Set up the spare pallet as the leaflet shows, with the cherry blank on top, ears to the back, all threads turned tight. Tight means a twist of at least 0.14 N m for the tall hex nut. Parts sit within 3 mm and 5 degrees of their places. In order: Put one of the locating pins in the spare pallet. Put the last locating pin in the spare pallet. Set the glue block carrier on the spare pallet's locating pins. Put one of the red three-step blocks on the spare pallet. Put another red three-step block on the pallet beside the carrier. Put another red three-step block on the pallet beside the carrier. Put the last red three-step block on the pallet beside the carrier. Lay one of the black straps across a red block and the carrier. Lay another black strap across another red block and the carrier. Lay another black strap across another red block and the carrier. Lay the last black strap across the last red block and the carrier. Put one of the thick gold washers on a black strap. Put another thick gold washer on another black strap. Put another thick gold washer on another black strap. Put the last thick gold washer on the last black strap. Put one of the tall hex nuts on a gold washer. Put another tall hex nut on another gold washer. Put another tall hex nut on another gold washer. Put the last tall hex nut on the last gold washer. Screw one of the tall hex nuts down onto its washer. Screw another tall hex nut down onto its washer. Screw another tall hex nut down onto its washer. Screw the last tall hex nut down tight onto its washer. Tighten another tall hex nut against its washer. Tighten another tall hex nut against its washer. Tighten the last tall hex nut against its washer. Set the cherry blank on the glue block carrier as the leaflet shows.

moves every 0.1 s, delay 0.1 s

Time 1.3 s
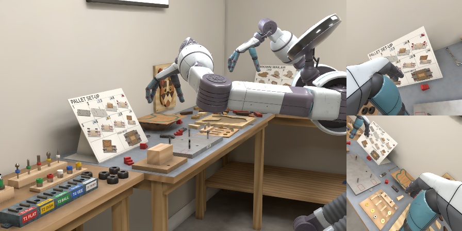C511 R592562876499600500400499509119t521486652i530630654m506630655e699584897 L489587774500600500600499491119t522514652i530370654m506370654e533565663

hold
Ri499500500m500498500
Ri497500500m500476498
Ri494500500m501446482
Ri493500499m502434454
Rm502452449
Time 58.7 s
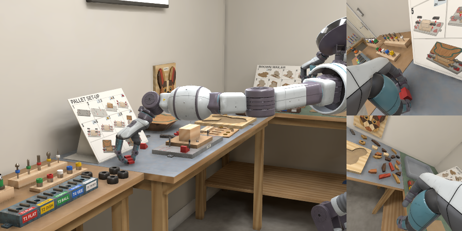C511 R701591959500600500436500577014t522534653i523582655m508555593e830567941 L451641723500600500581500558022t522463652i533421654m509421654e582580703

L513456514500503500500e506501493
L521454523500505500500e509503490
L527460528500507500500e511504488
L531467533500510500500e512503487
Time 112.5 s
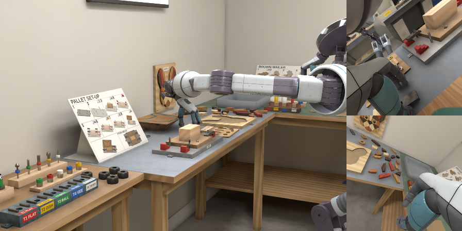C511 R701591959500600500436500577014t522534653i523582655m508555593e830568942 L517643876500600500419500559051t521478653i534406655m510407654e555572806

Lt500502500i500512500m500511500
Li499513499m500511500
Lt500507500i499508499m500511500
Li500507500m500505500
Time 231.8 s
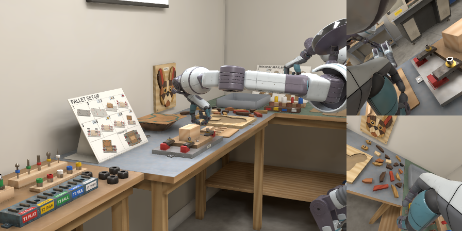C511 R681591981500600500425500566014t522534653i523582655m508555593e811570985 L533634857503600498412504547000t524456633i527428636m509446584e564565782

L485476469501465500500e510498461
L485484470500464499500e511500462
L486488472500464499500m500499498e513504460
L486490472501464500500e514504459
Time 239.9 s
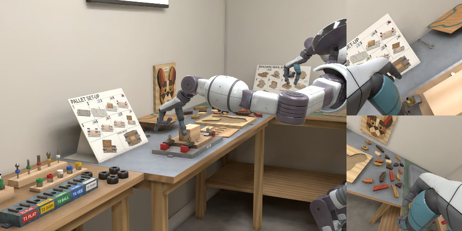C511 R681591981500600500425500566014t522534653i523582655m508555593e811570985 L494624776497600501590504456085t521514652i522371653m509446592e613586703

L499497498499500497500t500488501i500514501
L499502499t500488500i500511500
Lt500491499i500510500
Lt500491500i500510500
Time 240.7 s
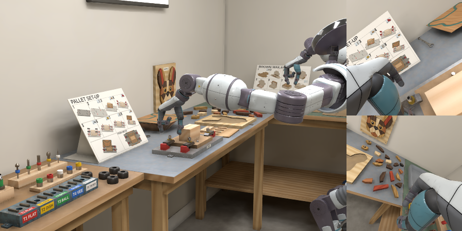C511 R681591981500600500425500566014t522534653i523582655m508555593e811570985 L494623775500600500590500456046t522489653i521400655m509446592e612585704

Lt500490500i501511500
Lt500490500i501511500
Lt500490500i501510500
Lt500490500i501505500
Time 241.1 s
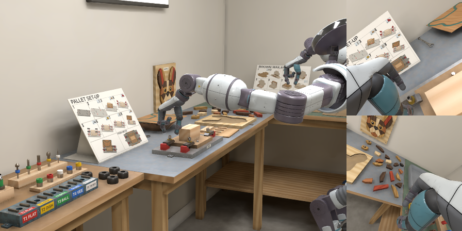C511 R681591981500600500425500566014t522534653i523582655m508555593e811570985 L494623775500600500590500456024t522475653i523415655m509446592e612585704

Lt500490500i501504500
Lt500498499i500504499
Lt500501500i499500500
Lt500499500i500500501
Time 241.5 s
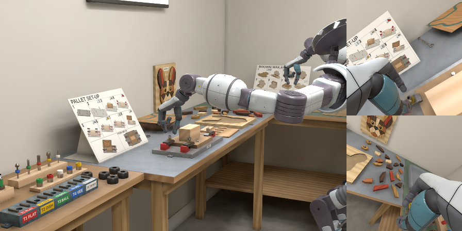C511 R681591981500600500425500566014t522534653i523582655m508555593e811570985 L494623775500600500590500456013t522466653i523421654m509446592e612585704

Lt500499500i500499500
Lt500499500
Lt500497500
Li500503500
Lt500494499i500507499m500500497
Lt499500500i500498501m500500499
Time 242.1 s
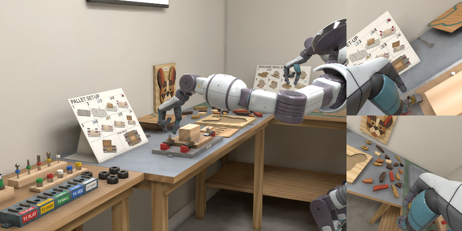C511 R681591981500600500425500566014t522534653i523582655m508555593e811570985 L494623775500600500590500456010t522464653i523422654m509445592e612585704

Lt499500500i500497501m500500501
hold
hold
hold
L501507500
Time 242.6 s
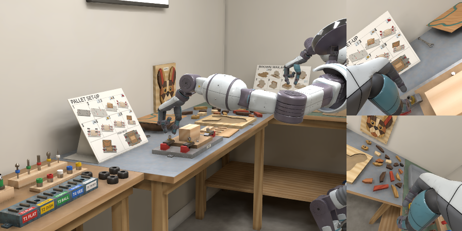C511 R681591981500600500425500566014t522534653i523582655m508555593e811570985 L494623775500600500590500456010t521463653i524421655m509445593e612585704

L500513500
L499514497
L498510493
L504506486
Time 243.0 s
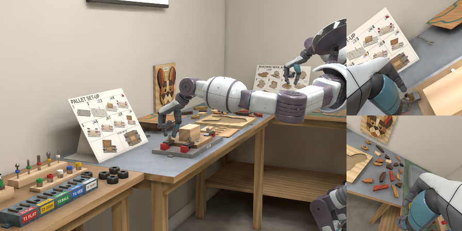C511 R681591981500600500425500566014t522534653i523582655m508555593e811570985 L493628774500600500590500456010t521463653i524421655m509445593e612585704

L510502483e515508491
L511500494
L509500511
L510501521
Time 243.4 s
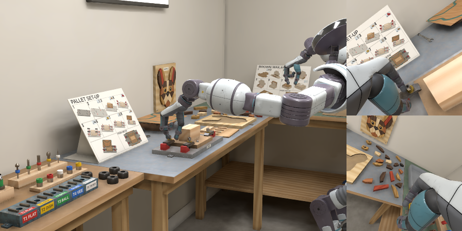C511 R681591981500600500425500566014t522534653i523582655m508555593e811570985 L497629770499600500590501457011t521463653i523418656m509445593e617587701

L510500526i501504499
L495499527i502512498
L477499521i501511497
L475501505i500502499
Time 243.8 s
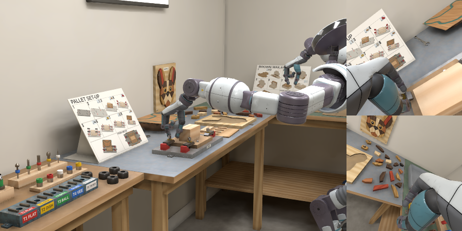C511 R682591981500600500425500566014t522534653i523582655m508555593e811570985 L496628780500600500590500457009t521463653i524421655m509445593e614586703

L483502488i500499500
L489500479i499497501
L492499477
L506501474t492497499e515508490
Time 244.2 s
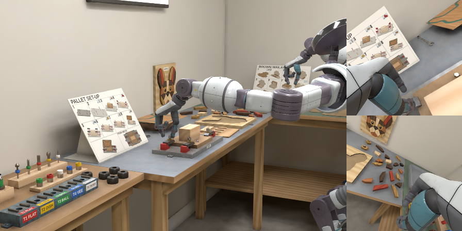C511 R682591982500600500425500566014t522534653i523582655m508555593e811570985 L490628777500600500590500456016t531469654i523421655m509445593e609584706

L522502478t492492498e525511483
L525502494e520509487
L517498512t499499500e505503497
L511499521
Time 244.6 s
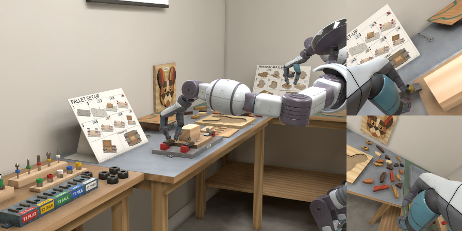C511 R681591981500600500425500566014t522534653i523582655m508555593e811570985 L497629770499600500590501457010t520463653i523420655m509445593e616587701

L509500526i501504499
L495500527i502512498
L477499521i502511498
L475501505i500502500
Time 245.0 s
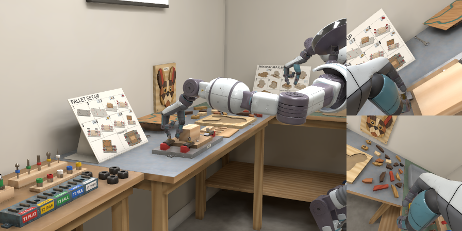C511 R682591981500600500425500566014t522534653i523582655m508555593e811570985 L496629780500600500590500457010t521463653i523421655m509445593e614586703

L483502488i500499500
L489501479
L492500476
L506501474t492497499e515508490
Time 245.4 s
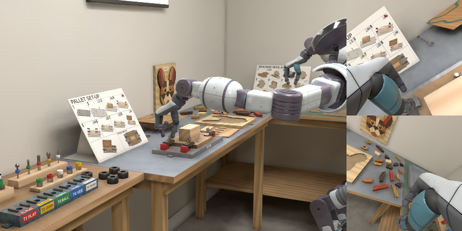C511 R682591982500600500425500566014t522534653i523582655m508555593e811570985 L490629777500600500590500456015t531469654i524421654m509445593e609584706

L522502477t492492498
L525502494t497497499
L517499511t499499500
L511499522
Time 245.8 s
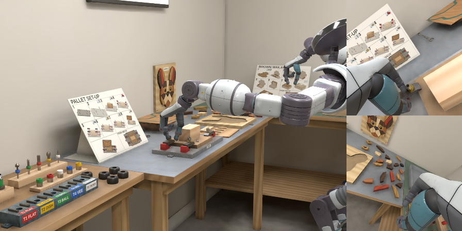C511 R681591981500600500424500566014t522534653i523582655m508555593e811570985 L497629770499600500590501457010t521463653i523420655m509445593e617587701

L509500526
L495500529i501511499
L477498522i501512499
L475499506i500502500
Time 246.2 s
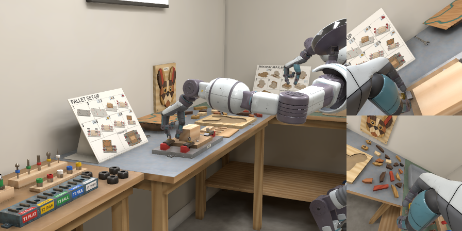C511 R682591981500600500425500566014t522534653i523582655m508555593e811570985 L496629779500600500590500457010t521463653i523421655m509445593e614585702

L483502488
L489501478i500498500
L492500476e503504498
L507502474t492499500e515508490
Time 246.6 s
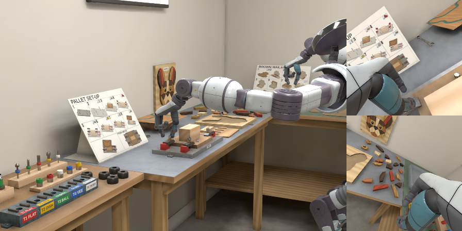C511 R682591982500600500425500566014t522534653i523582655m508555593e811570985 L490629777500600500590500456013t534466654i523421655m509445593e609583706

L522503474t488494499e527511482
L524501493t493496499e520508487
L516500511t497499499
L511500522
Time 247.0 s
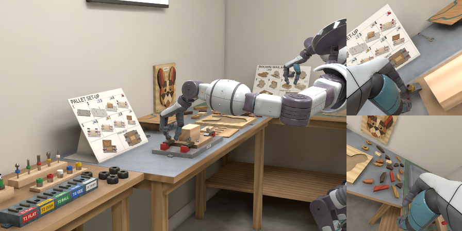C511 R681591980500600500424500566014t522534653i523582655m508555593e811570985 L497629770499600501590501457010t520463653i523420655m509445593e617587701

L509500526t501500500
L495500529i502510498
L478499522i502511498
L475500505i500502499
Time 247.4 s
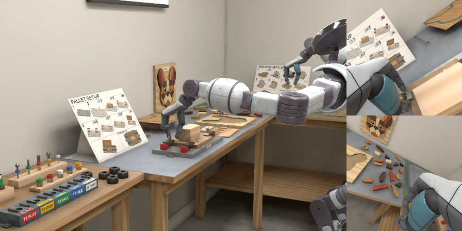C511 R682591981500600500425500566014t522534653i523582655m508555593e811570985 L496629780500600500590500457010t521463653i524420655m509445593e614586703

L484503488i499500500
L489501479i499498501
L492499476
L506501474t492498500e516509490
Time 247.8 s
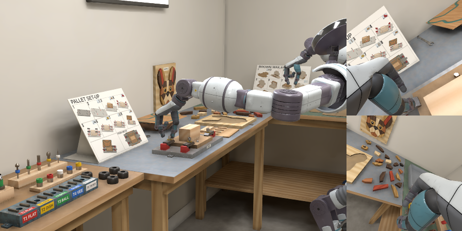C511 R682591982500600500425500566014t522534653i523582655m508555593e811570985 L490629777500600500590500456014t532468654i523421655m509445593e609584706

L522502476t491493499
L524502494t496497499
L516500511t498499500
L511499522
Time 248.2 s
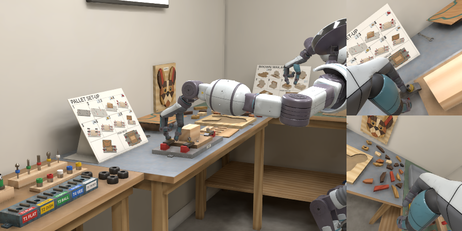C511 R681591981500600500424500566014t522534653i523582655m508555593e811570985 L496630769500600501590501457010t522463653i523420655m509445593e617587701

L509499526
L495499527i502512498
L477498520i502510498
L475501505i500502499
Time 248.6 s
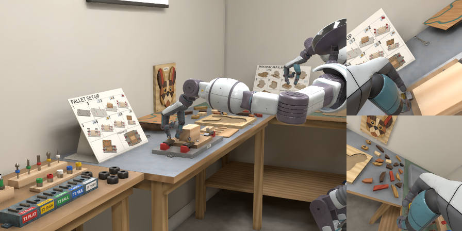C511 R682591981500600500425500566014t522534653i523582655m508555593e811570985 L496629780500600500590500457010t521463654i523421655m509445593e614586703

L483504488i500499500
L489501479
L489499478t495499499
L490500483t492498499
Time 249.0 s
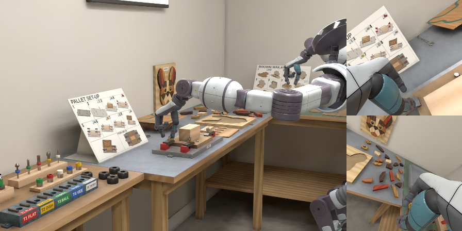C511 R682591982500600500425500566014t522534653i523582655m508555593e811570985 L490629777501600500590500456014t532468655i524421655m509445593e609584706

Lt489491497
Lt494493498
Lt498498499
Lt501501500
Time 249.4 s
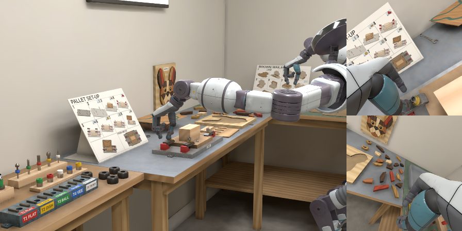C511 R681591981500600500425500566014t522534653i523582655m508555593e811570985 L487629773500600500590500456008t519462652i524421655m509445593e609583706

Lt502501501
hold
hold
L501500500
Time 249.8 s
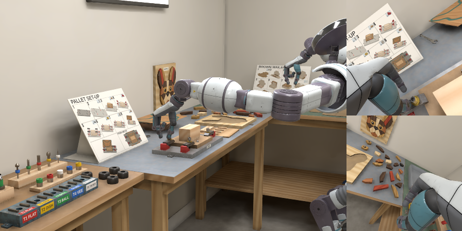C511 R681591981500600500425500566014t522534653i523582655m508555593e811570985 L488629773500600500590500456009t521463653i524421655m509445593e609583706

hold
hold
hold
L516500491e514508491
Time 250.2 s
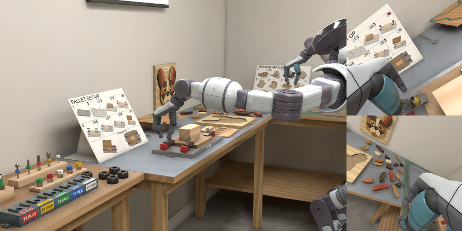C511 R681591981500600500425500566014t522534653i523582655m508555593e811570985 L488629773500600500590500456009t521463653i524421655m509445593e609584706

L530500484e527514482
L528500494
L516501511
L510501521
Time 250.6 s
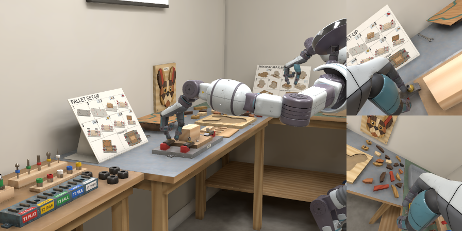C511 R682591981500600500425500566014t522534653i523582655m508555593e811570985 L497629770499600500590501457010t521463653i523420655m509445593e617587701

L509500527
L495500534
L480500538i501504499
L479500527i501507499
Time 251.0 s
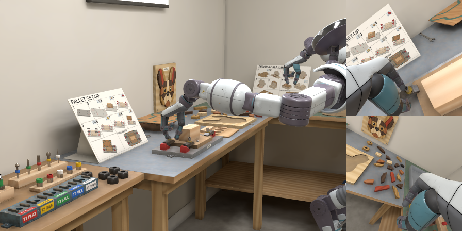C511 R681590979500600501424500565014t522534653i523582655m508555593e810570985 L496629775499600501591501459012t521463653i523416656m509445593e616586701

L485502495
L489501477i499500500
L492499474i500499500
L507500474t492502500e515507490
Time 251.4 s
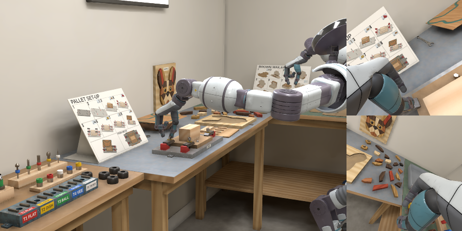C511 R682591982500600500425500566014t522534653i523582655m508555593e812570985 L490629777500600501590500456008t533462653i523421655m509445593e609584707

L522504475t488503500e525512483
L523507492t492502500
L515502510t497500500
L511499521t499499500
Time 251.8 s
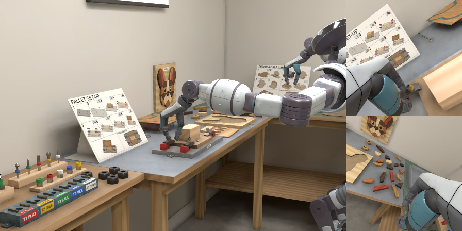C511 R681591981500600500424500566014t522534653i523582655m508555593e811570985 L497629770499600500590501457011t521464653i523420655m509445593e617587701

L510498526
L495498530i502511499
L478498523i502514498
L475500506i500504499
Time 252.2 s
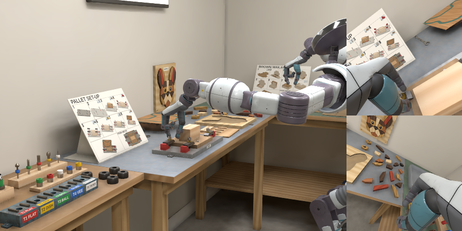C511 R682591981500600500425500566014t522534653i523582655m508555593e811570985 L496629779500600500590500457010t521463653i523420655m509445593e614586702

L483503488i499499500
L489501479
L492499477i500498500e503504499
L506500475t492496499e513509491
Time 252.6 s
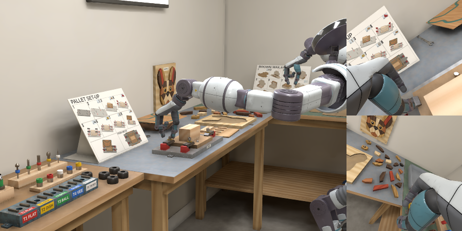C511 R682591981500600500425500566014t522534653i523582655m508555593e811570985 L490629776500600500590500456015t530469654i523421655m509445593e609584706

L522502478t492493498
L525502494t498498499
L517500512
L511500522t501501500
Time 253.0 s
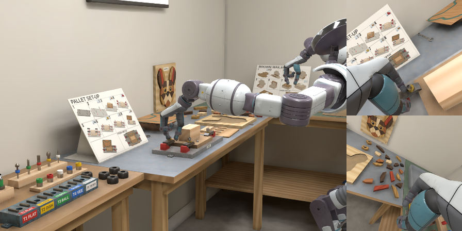C511 R681591981500600500425500566014t522534653i523582655m508555593e811570985 L497629770499600500590501457010t520463653i523420655m509445593e617587701

L509500524
L498499520i501504500
L486497514
L487490512i501504500
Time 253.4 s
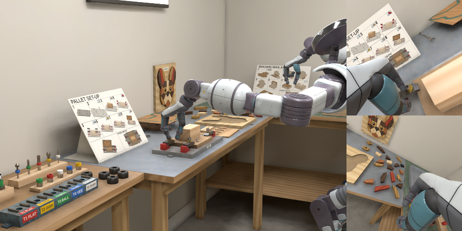C511 R681591980500600500424500565014t522534653i523582655m508555593e810570985 L496629770499600500591501460010t521463653i523420655m509445593e617586700

L496482508
L509476495i500500499e504504498
L521474487i499499500
L534480482
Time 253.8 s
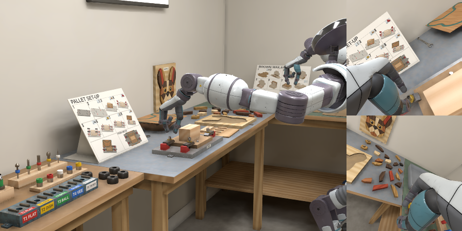C511 R682591982500600500425500566014t522534653i523582655m508555593e812570985 L496621774500600500590500456009t521463653i524422654m509445593e613585704

L542490481
L542502482e535514482
L535511484e532513485
L521515490e521510491
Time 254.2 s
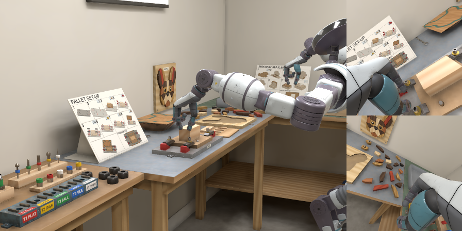C511 R681591981500600500425500566014t522534653i523582655m508555593e811570985 L513618766499600500590501456010t521463653i523421655m509445593e627590695

L509515495
L501509500
hold
L500500500
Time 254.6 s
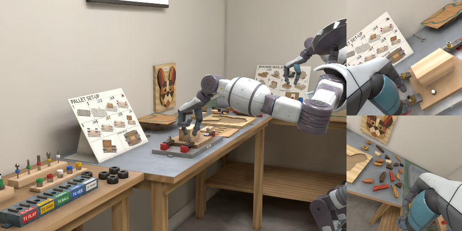C511 R681591981500600500425500566014t522534653i523582655m508555593e811570985 L516623764500600500590500456010t521463653i523421655m509445593e633593693

hold
hold
hold
L499500500
L499500500
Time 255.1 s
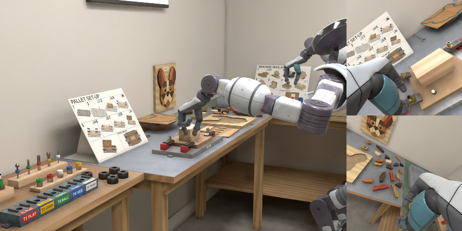C511 R681591981500600500425500566014t522534653i523582655m508555593e811570985 L516623764500600500590500456010t521463653i523421655m509445593e633593693

L499500500
hold
hold
L500507500
L500514500
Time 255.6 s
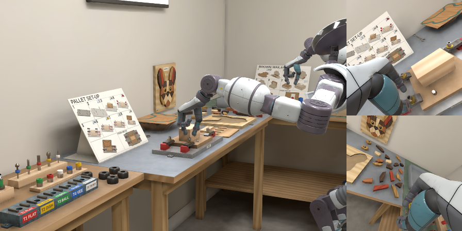C511 R681591981500600500425500566014t522534653i523582655m508555593e811570985 L516623764500600500590500456010t521463653i523421655m509445593e633593693

L499515498
L498511494
L503506486
L509502482e514506495
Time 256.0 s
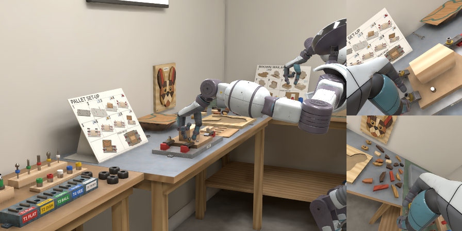C511 R681591981500600500425500566014t522534653i523582655m508555593e811570985 L516628763500600500590500456010t521463653i523421655m509445593e634592692

L511500494e510507497
L509499511
L509500521
L510501525
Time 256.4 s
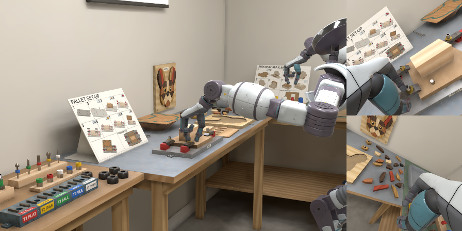C511 R681591981500600500425500566014t522534653i523582655m508555593e811569985 L519629759499600500590501457012t521463653i523417656m509445593e638594691

L496500526i502510498
L477499521i501509498e472493511
L474500505i500502499e477497510
L483502488i500499500
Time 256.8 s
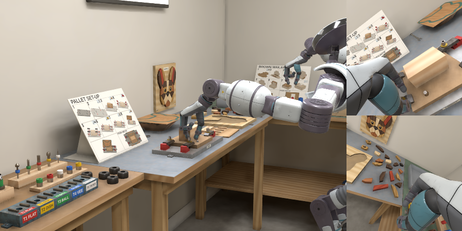C511 R682591981500600500425500566014t522534653i523582655m508555593e811570985 L519628769500600500590500456010t521463653i523421655m509445593e631592693

L490500479
L493500477
L506501475t492495500
L521502478t492491499e528511489
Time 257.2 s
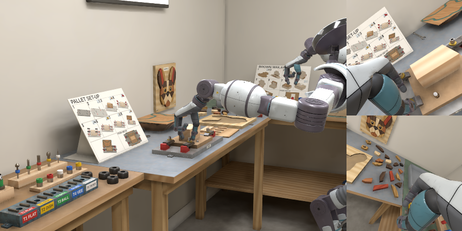C511 R682591982500600500425500566014t522534653i523582655m508555593e811569984 L512628764500600500590500457017t527470654i524421654m509445593e630592694

L524501494t498497500
L517498512
L511499521499500500500t501501500
L509501525
